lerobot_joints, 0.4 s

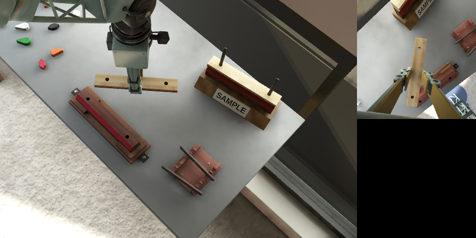R joints -2 51 82 0 46 51, 944 37 110, 2 0 -100, -75 -66 -1, 36. Torso joints 291. Camera 582 -393 1077, 34 25 -91, 69 -72 6
{"j1.pos": -2.3, "j2.pos": 50.8, "j3.pos": 81.8, "j4.pos": 0.0, "j5.pos": 46.4, "j6.pos": 50.7, "grip.pos": 20, "t1.pos": 291.4}

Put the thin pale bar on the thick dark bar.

{"j1.pos": -2.4, "j2.pos": 47.6, "j3.pos": 89.3, "j4.pos": 0.0, "j5.pos": 43.2, "j6.pos": 67.9, "grip.pos": 15, "t1.pos": 291.5}
